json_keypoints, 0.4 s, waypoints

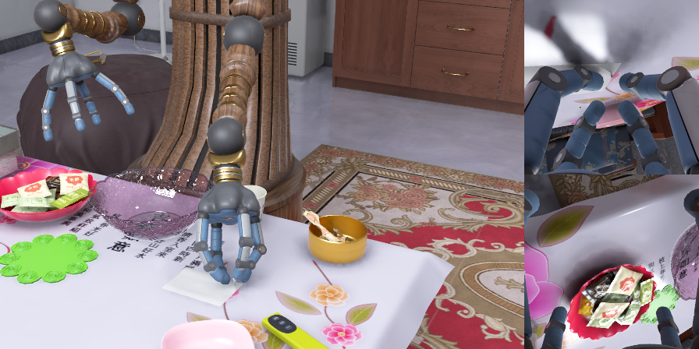R 486 -79 148, 8 40 -91, 82 49 28, 195, tips 0 -110 179, 109 0 179, 0 109 179, -109 0 179. L 780 516 34, 56 36 -75, -76 58 -29, 32, tips 0 26 179, 27 1 179, 0 -25 179, -25 0 178. Camera 1801 1121 778, -81 -43 -41, -47 88 1
{"right": {"points": [477.0, -126.7, 258.1, 397.5, -132.1, 117.9, 574.9, -26.1, 178.7], "thumb": [0.0, -109.6, 178.9], "index": [109.4, 0.0, 179.0], "middle": [0.0, 109.4, 179.0], "ring": [-109.4, 0.0, 179.0]}, "left": {"points": [713.2, 473.1, 124.5, 760.1, 531.2, 27.0, 799.7, 501.3, 42.0], "thumb": [0.0, 26.0, 179.0], "index": [27.3, 0.5, 179.1], "middle": [0.0, -25.4, 178.7], "ring": [-25.2, -0.1, 178.5]}}

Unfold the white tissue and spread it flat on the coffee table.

{"right": {"points": [476.9, -126.5, 258.1, 397.5, -132.1, 117.9, 574.9, -26.1, 178.6]}, "left": {"points": [707.6, 492.2, 118.8, 759.8, 534.2, 16.1, 797.8, 507.6, 37.1], "thumb": [0.0, 25.1, 179.0], "index": [25.1, 0.4, 178.7], "middle": [0.0, -24.4, 178.7], "ring": [-25.6, -0.1, 178.6]}}
